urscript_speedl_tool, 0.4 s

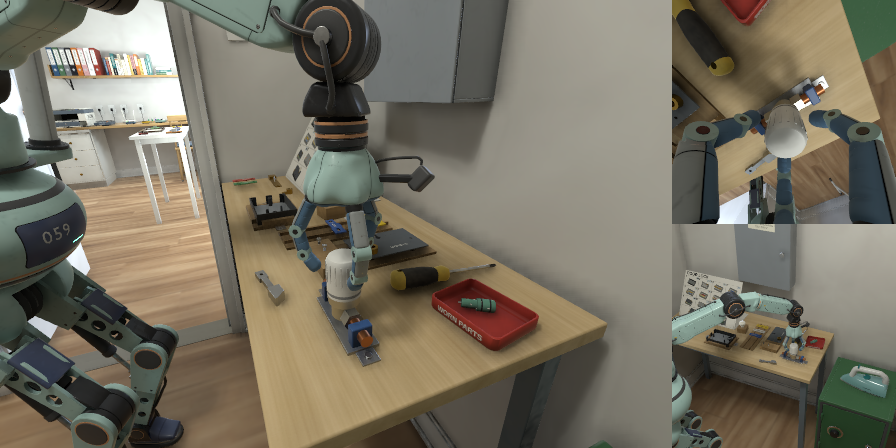R 5 205 357, 0 100 -1, -68 -1 -74, 62, tips 0 -38 146, 34 21 146, -34 20 146. Camera 296, -1 38 92, 100 3 0

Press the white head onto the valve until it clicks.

speedl(in_tool([-0.026, 0.014, -0.154, 0.13, 0.31, 0.00]), a=5)
rq_move(0)
set_thumb([0.000, -0.070, 0.002])
set_index([0.057, 0.033, 0.002])
set_middle([-0.057, 0.032, 0.002])
